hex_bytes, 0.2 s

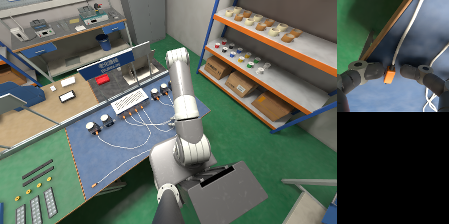R 131 978 422, 1 98 19, -95 -5 32, 23, tips 0 -25 157, 30 122 159, 0 21 159, -30 122 159. Base. Camera 1783, 0 86 50, 100 0 0

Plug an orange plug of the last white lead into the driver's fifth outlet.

800800800800800800E058008008008007BE8378007F17FD8007AD83D800800800
